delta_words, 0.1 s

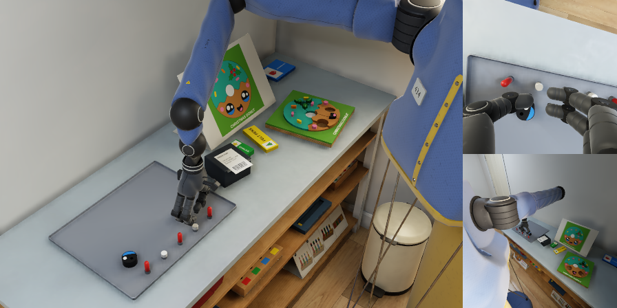R -104 1212 1207, -3 100 -7, -48 -7 -88, 21, tips 0 -22 158, 15 21 160, -15 21 160. Camera 1276, 1 63 78, 100 -1 0

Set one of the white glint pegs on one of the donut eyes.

R down 8t500500500i500500500m500500500
